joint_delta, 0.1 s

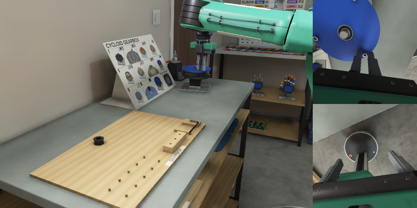R joints 143 42 -100 125 -44 90 -100, 347 -140 377, 0 1 -100, 0 -100 -1, 110. L joints 98 10 -101 79 -80 83 162, 624 -35 123, -1 1 -100, -100 -7 0, 16. Torso joints 616. Base. Camera -23 1126 403, 59 -74 -33, -78 -62 0

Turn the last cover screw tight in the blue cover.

L498500503500498503454484 B500500500
